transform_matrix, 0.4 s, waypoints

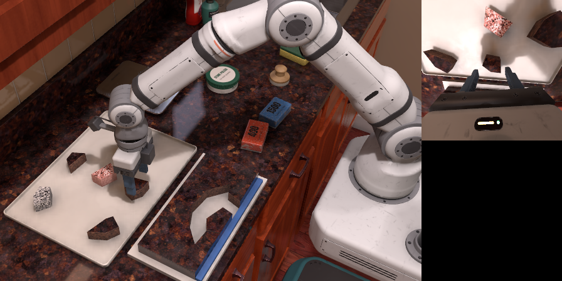R 554 306 63, -1 -1 -100, 20 -98 0, 60. Camera 41 919 996, 33 -62 -71, -87 -49 2
matrix: 0.980 0.201 -0.011 0.554 0.201 -0.980 -0.006 0.306 -0.012 0.004 -1.000 0.063; gripper: 0.060

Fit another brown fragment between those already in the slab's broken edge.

matrix: 0.983 0.186 -0.004 0.557 0.186 -0.983 -0.003 0.306 -0.004 0.002 -1.000 0.033
